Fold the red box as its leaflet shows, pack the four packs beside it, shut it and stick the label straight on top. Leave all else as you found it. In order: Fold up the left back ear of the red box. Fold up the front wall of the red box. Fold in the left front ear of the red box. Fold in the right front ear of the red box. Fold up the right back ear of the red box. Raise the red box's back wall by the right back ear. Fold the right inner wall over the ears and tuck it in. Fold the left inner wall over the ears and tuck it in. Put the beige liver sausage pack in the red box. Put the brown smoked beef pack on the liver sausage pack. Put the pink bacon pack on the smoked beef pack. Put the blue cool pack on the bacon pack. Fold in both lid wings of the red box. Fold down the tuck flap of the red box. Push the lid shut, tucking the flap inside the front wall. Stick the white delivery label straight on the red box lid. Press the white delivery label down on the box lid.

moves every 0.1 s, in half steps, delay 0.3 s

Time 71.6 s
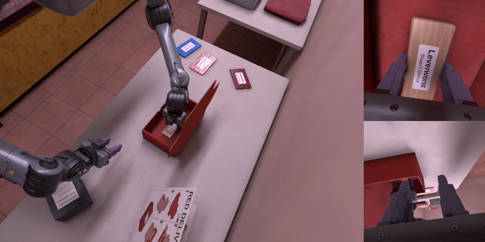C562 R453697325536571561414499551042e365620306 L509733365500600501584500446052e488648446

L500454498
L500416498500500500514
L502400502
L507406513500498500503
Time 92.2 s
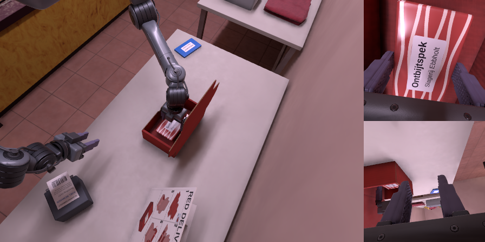C562 R432697330537571560415500553042e343620312 L509727366500600500584500445090e473645443

hold
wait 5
L500492500
L500454500
L500416504
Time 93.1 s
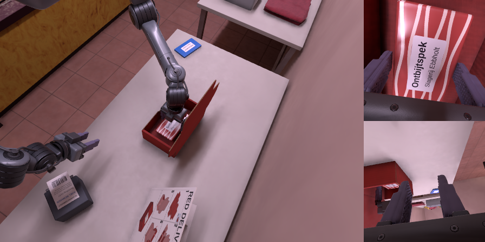C562 R432697330537571560415500553042e343620312 L509727366500600500584500445094e473645443

L504414522
L512432551500502500500
L523462590
L529488623502504502500
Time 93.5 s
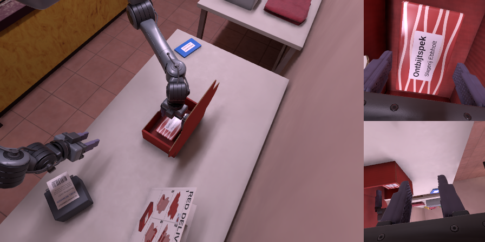C562 R432697330537571560415500553042e343620312 L509714366500600500584499445094e467647445

L532500637502506502500
L534500637
L534500635500504498500
L534500637502504498500
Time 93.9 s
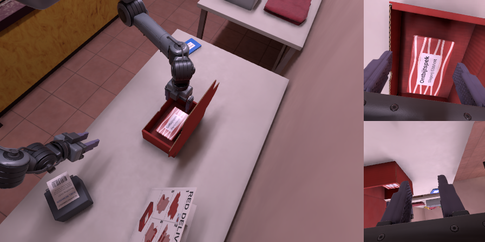C562 R432697330537571560415500552042e343620312 L514707387500600500582500443094e456650455

L532502635502504500500
L530502635500504500500
L526504634500504500500
L524506636502504500500
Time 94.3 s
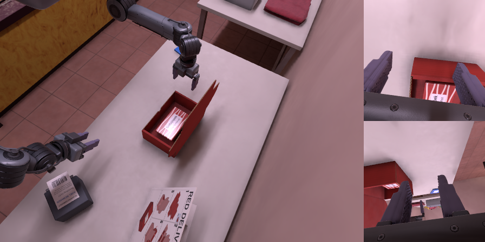C562 R432697330537571560415500553042e343620312 L522707417500600500581500441094e446650460

L524508636502506500500
L524508634
L522510634500504500500
L524508636500506500500
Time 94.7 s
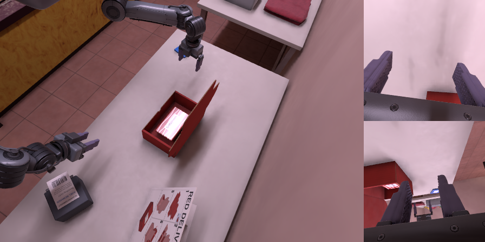C562 R432697330537571560415500553042e343620312 L527708448500600500578500438094e444649458

L524508636502506500500
L524508636502504500500
L524508638502504498500
L522506628500504498500
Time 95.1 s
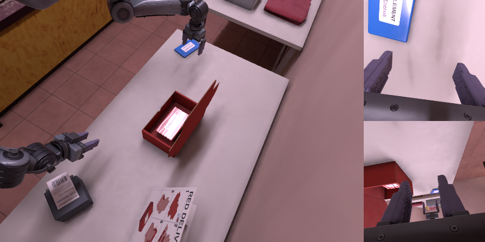C562 R432697330537571560415500553042e343620312 L532710477500600499576500435094e453650459

L512502577
L504500522
hold
hold
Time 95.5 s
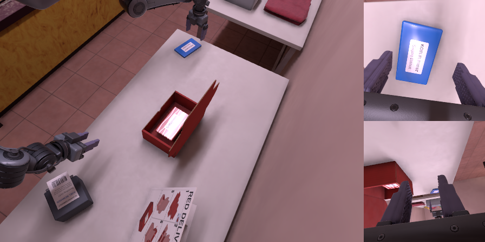C562 R432697330537571560415500553042e343620312 L537712506500600500574500433094e463649470

L483532483502502500500
L467566461502506500500
L455578457e431496539
L463572463498504500496
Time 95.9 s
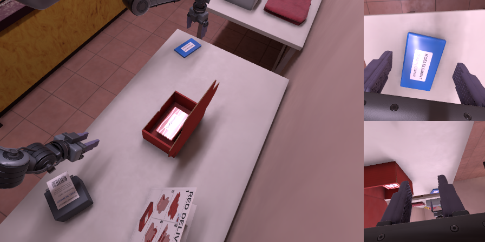C562 R432697330537571560415500553042e343620312 L537713506501600500574500432094e460649472

L480562474
L493550491
L500528500
hold
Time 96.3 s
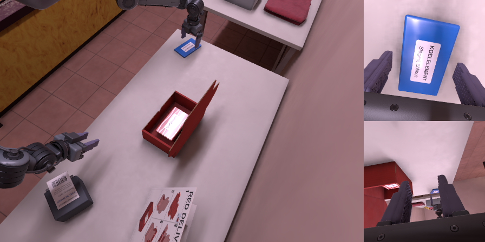C562 R432697330537571560415500553042e343620312 L529729498500600500571500430094e449648481

L500500500
L500500500500500500497
hold
L500500500500500500497
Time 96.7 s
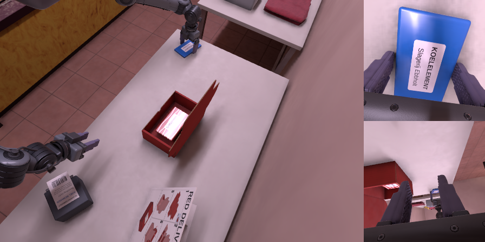C562 R432697330537571560415500553042e343620312 L528734497500600500571500430090e449647483

hold
L500500500500500500497
hold
hold
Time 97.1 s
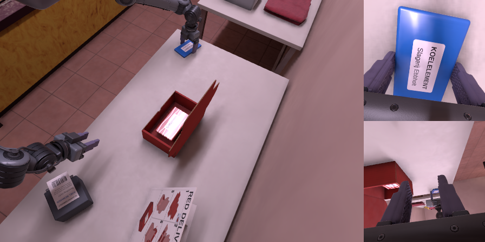C562 R432697330537571560415500553042e343620312 L528734497500600500571500430085e449647483

hold
L500456494
L499416482
L498420450500496500500
L492446415500494500500
L490464387500492500500
L491472375500492502500
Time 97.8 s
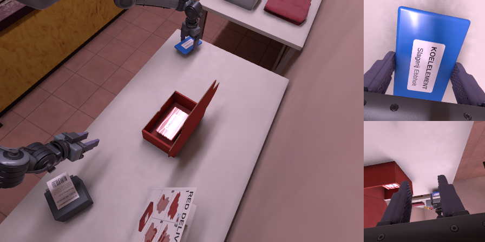C562 R432697330537571560415500553042e343620312 L528723494501600500571500430085e448649472

L492474371500490502500
L494474369500490500500
L492476369500492500500
L492476371500492500500
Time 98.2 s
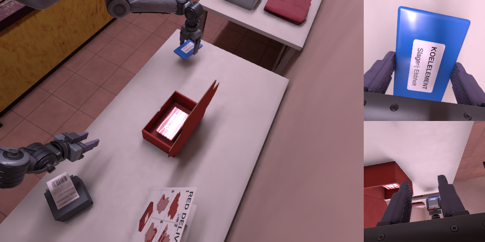C562 R432697330537571560415500553042e343620312 L526715469500600500576500435085e442649462

L492478371498492500500
L487482373498492500500
L481488374500494500500
L479494378500496500500
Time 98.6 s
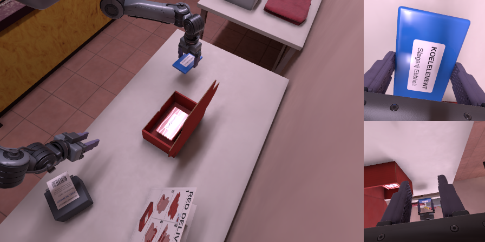C562 R432697330537571560415500553042e343620312 L524710441500600501580500440085e442649462

L475498380
L473500380
L473502380498498500500
L473502378
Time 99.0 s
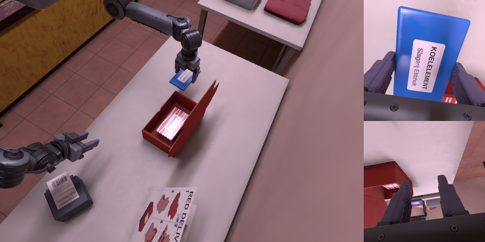C562 R432697330537571560415500553042e343620312 L520707413500600501583500444085e449650462

L471502379
L473504382
L476514398498498502500
L482528420
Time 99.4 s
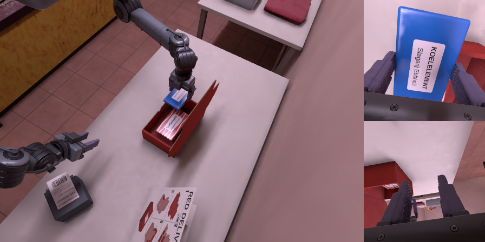C562 R432697330537571560415500553042e343620312 L514708387500600501583500444085e460649454

L489552455500500500500
L497568484
L500558500
L500538502
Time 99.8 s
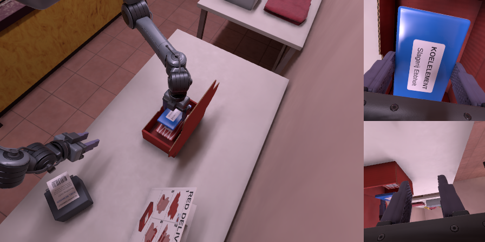C562 R432697330537571560415500553042e343620312 L509712368500600500584500445085e466647445

L500518500
hold
hold
hold
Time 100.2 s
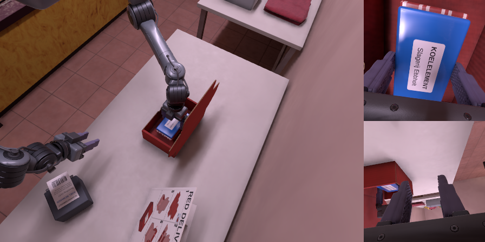C562 R432697330537571560415500553042e343620312 L509724366500600501584500445085e472646443

hold
hold
L500502502
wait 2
R549484492498500502500e532500468 L498502502500500500510
R598466483494500506500e572508449 L498496502
R618458477492500505500e590508445 L502460498
R616458481494502506500e596500445 L506418500500500500503
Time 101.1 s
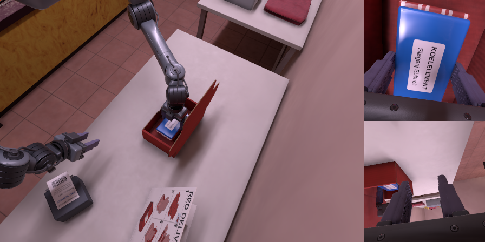C562 R433697330537571560415499553042e346620309 L509724366500600500584500445085e471646443

R612460478494502506500e604492446 L511406513
R614460478494500506500e610486452 L524414532500500502482
R614462478494500506500e613480458 L540422551498500504500
R612464472494502506500e615472465 L551428566498500504472
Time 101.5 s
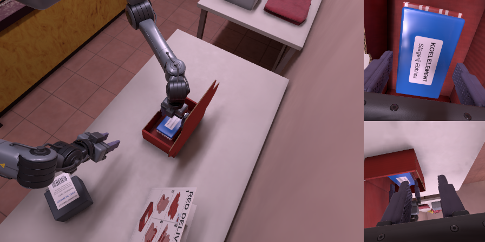C562 R458688325534575556415499553042e367621297 L509713366500600500583500445094e467647444

R603474466494502506500e608468472 L553432570e472502494
R591486459494500504500e602466482 L555434572500498502487e481500489
R584496452494500504500e597460485 L555434572498498504500e489496481
R576500452494500504500e591454489 L553434570498500504489e503496484
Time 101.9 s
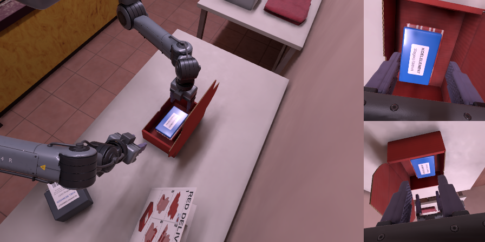C562 R483681320531579552416497554042e392615289 L518696378498600498583500445064e459648444

R547500467e555468494 L558438558e525496492
R515500489498502502500 L563448543500500502500e541492487
L563466515498500504500e554486478
L565482485e562482475
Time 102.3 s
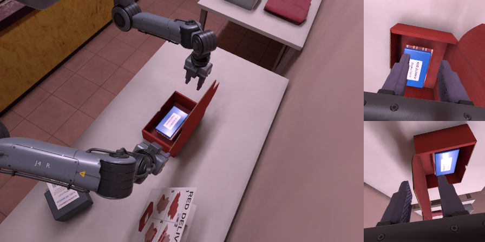C562 R500680310528582549416497554042e410607287 L530681393496600496584501445040e459647441

L571494463498500502500
L567500457
L542500473
R500500500 L515500493500500500500
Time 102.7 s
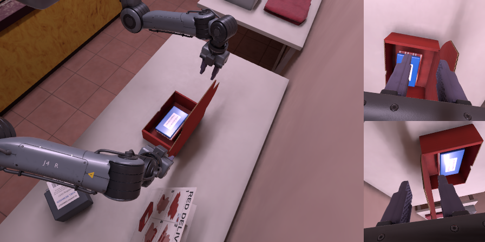C562 R500680309528583548416497554042e410607287 L544675394494600495584502445040e472643435

L498502500
hold
hold
hold
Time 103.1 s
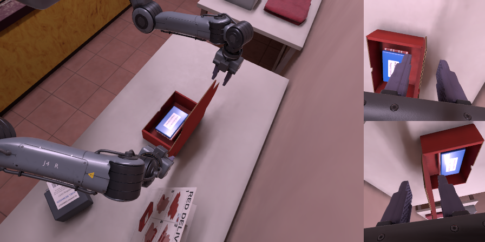C562 R500680309528583548416497555042e410607287 L552675389493600494584503445040e478641433

hold
R502498500
hold
hold
hold
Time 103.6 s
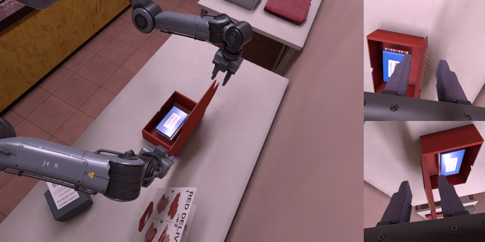C562 R500680309528583548416497554042e410607287 L552675389493600494584503445040e478641433

R505518508500500498493 L498514500500500500495
R513534519500498498488 L498530500500500500490
R514540525 L498536502
R516538523498500500483 L498534500500498500485
R512540523 L498534498
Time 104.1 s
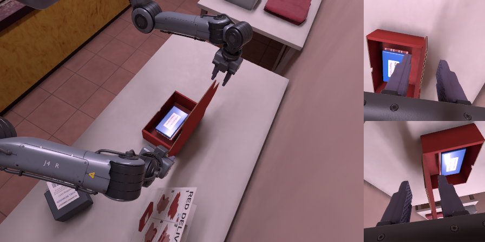C562 R501682311529583549416497554042e412608289 L551677389493600494584503445040e478641434

R512536523500500500473 L496532500500500500475
R507522513 L498520500
hold
hold
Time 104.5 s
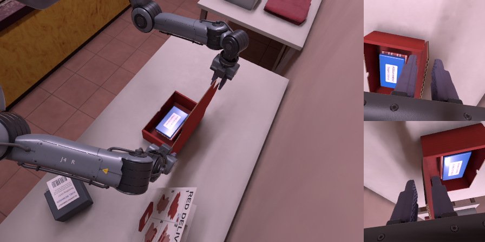C562 R505691316528583548416498554018e416612293 L551685389493600494584503446019e477642436

R498502502500502500500 L496504502500498500500
R494504506500512500500 L492504503500488500500
R489504509498524502500 L488504505500476500500
R483504515498538502500 L479504508500462500500
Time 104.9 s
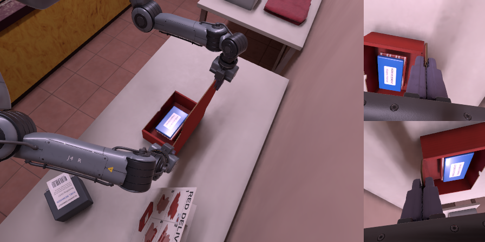C562 R506692317529583548416498554006e416612293 L551686389493600494584503446006e477642436

R481504519500550500500 L475504508502450498500
R480502525500558500500 L469504506502440500500
R482502529498564500500 L468504504502436500500
R485502533498564500500 L464504501502436498500
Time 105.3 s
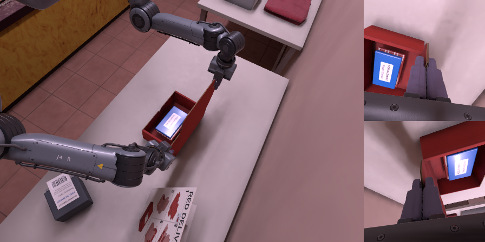C562 R504692318536583542426498567006e408615292 L549686390495600493592502461006e474644438

R489504535498564498500 L462504499500436498500
R493504538496566494500 L462506495496436496500
R495506540495564492500 L462506493494436494500
R497506538495560490500e481536541 L463508491493440491500
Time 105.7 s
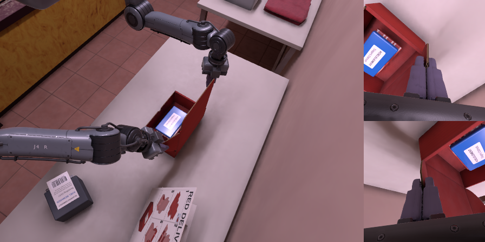C562 R499692324552583518469499595006e389624296 L542686392500600492599500512006e467647446

R499508534497556488500e502526530 L465508491491444491500
R500508530497552488500e525518520 L469510490488448493500
R500508528497548488500e549514516 L471510490488452493500
R500508526499544486500e569512517 L473510490489456491500
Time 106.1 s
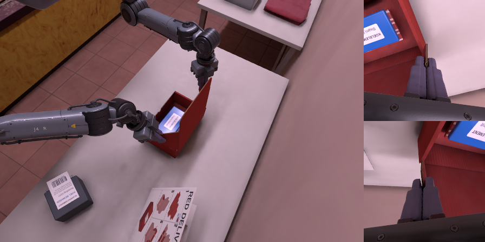C562 R498693332560579488516503599006e384631304 L535687390510599490583497556006e462649457

R498512524497540482500 L473514492485462489500
R496514522494534479500 L474516496481468487500
R493518518492524477500 L474520502481478483500
R491520513488514477500 L477524506483486481500
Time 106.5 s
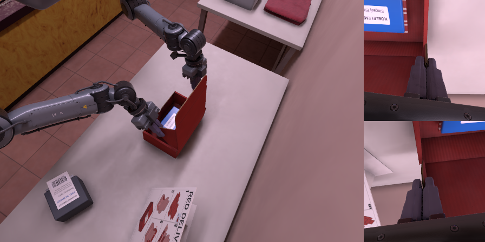C562 R498695337560573466549500587006e397633308 L529689389521597487558498581006e461650467

R487522509486506475500 L477526508482494477500
R487524509484502475500 L479528508482500475500e468488556
R487524507482500475500e484532557 L479532510484502475500
R488524505482498475500e471534560 L481532511484502475500
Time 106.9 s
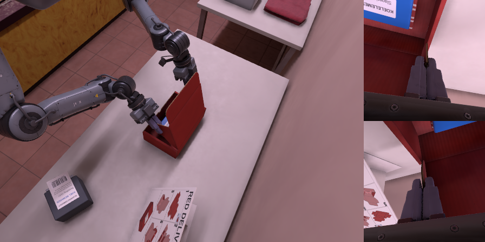C562 R496699341566558452561496579006e408637317 L524692389537590478546503589003e458648481

R488524505482496477500e472528556 L483532511486504477500
R490522503484496479500e478522554 L485530509488504479500
R492518501483494483500e480518547 L489528509491506481500
R494514500485492489500e481512535 L491522509495508486500
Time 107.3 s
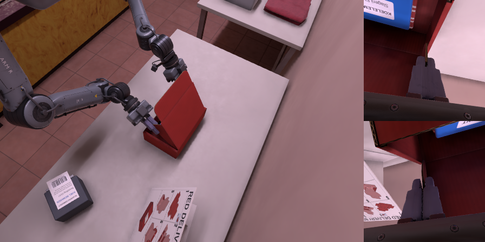C562 R493704342576537446560495580006e403644330 L520698392555576466548504588002e453645491

R496508500492496495500 L494514506498506494500
L496508502500502500500
hold
hold
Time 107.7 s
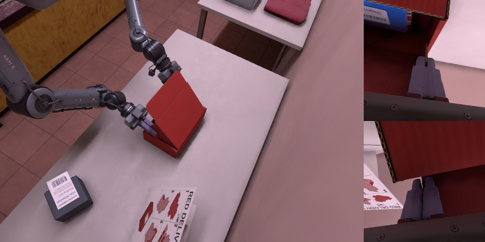C562 R491708343582521446555498583006e400647338 L519703394564565459552501585002e451644494

L500500500500500500500
hold
hold
R500500500
L500500500500500500500
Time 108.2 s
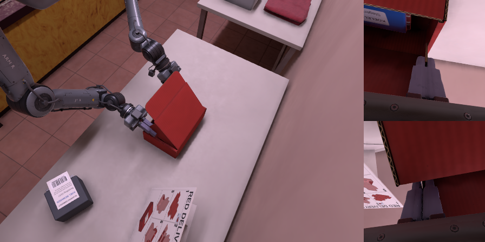C562 R491708343582521446555498583006e400647338 L519703394564565460552501585002e451644494

hold
hold
hold
hold
L500500500498500500523
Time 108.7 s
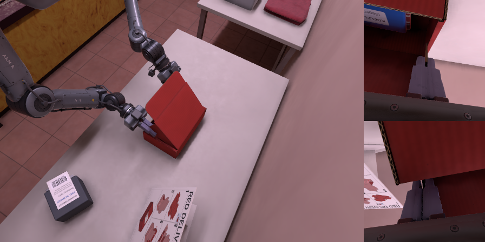C562 R491708343582521446555498583006e400647338 L519703394564565460552500585002e451644494

hold
hold
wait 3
L487488509502502502500
L466468526504504502500
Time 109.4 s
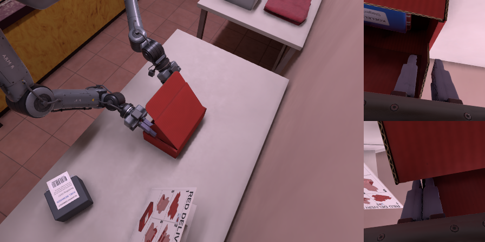C562 R491708343582521446555498583006e400647338 L519703394564565460552501585025e451644494

L465458539510512497507
L485462543523524492500
L507468543533532490514
L517470543537538489500
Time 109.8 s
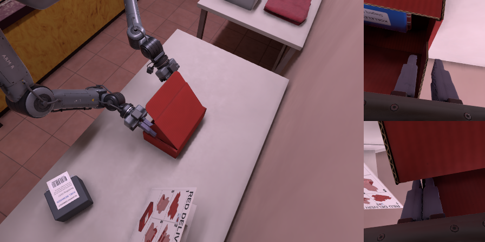C562 R491708343582521446555498583006e400647338 L514698397563567459555499584025e450641501

L519470542539540489522
L517470537539540489500
L516466525539542489505
L515462515539542491500
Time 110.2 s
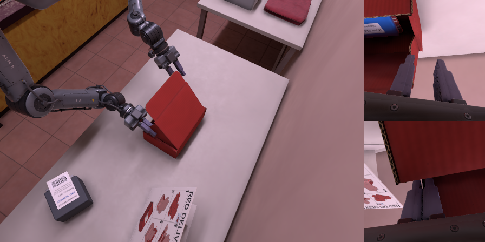C562 R491708343582521446555498583006e400647338 L515691407558572461573476564045e460634512

L516458499537544493504
L513454485535546493500
L510454475533544492504e476534468
L508456471529540494500e409574427
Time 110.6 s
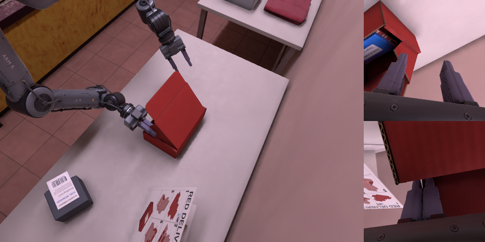C562 R491708343582521446555498583006e400647338 L518684412553577465584457533052e469629517

L504462472528538498505e382588391
L508460475528538496500
L506458470528538496500
L495466456524532498500
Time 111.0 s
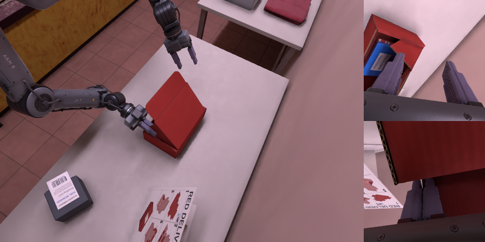C562 R491708343582521446555498583006e400647338 L521673406546584469585449488065e458640503

L480476440518524499500
L469488433510514501500
L457500427504504502500
L454508422502500502500
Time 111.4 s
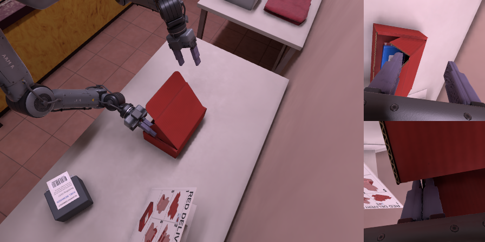C562 R491708342582521446555498583006e400647338 L521665398540588475577453457065e452648478

L452508422502500504500
L452506422502500504500
L452506422502500504500
L468504449
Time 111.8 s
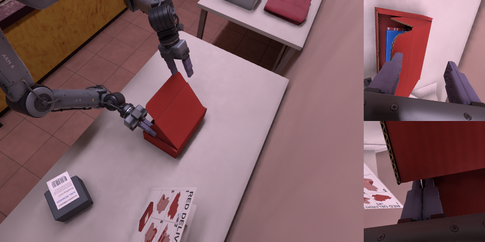C562 R491708343582521446555498583006e400647338 L512665382538589477576455452065e466648471

hold
L498500500
hold
hold
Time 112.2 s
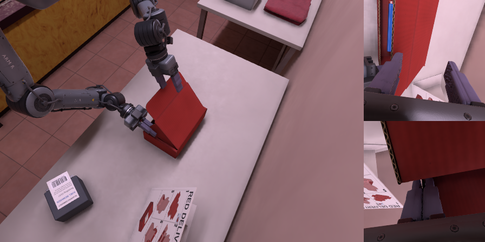C562 R491708342582521446555498583006e400647338 L503666369537590478577457452065e471648463

hold
R502500498 L502518502500502500500
R506502498e496502506 L502534502
R508502497e493504508 L498534506500502500500
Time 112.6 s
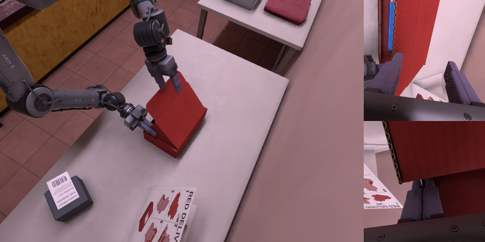C562 R491708343582521446555498583006e400647338 L503666369536591478577458452065e470648463

R508500499e494502506 L491528509
L487528511
L487530509
R502498498 L485536511
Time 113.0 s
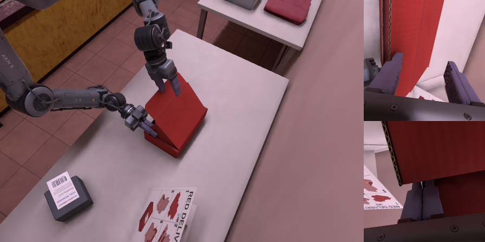C562 R492709342582521446555498583006e399647339 L503672370536591477576458451064e473647467

L485538511500500500504
L491536507
L500534500
L506532496502502502500
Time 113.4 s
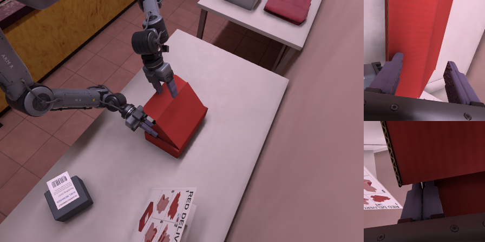C562 R493709342582521447555498584006e399647339 L500679372536590477576457452064e479646471

L508532495
L513528491
L515526491500500500490
L513526491
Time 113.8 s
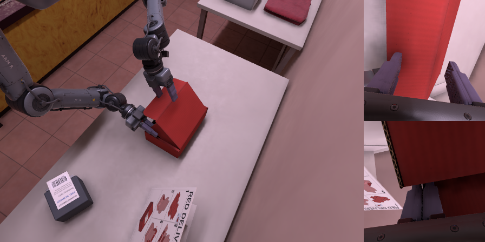C562 R493709342582522447555498583006e398647339 L501686371535591477576458451068e482644472

L513526493500500498482
L513524493
L512522495500500500477
L513514493500500502500
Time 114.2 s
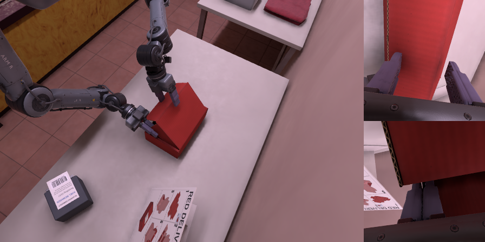C562 R493709342582522447555498583006e398647339 L504691369535591477576458451068e486643470

L508520495504502504492
L508518495500502496500
L506516498495500490500
L504514500497502492500
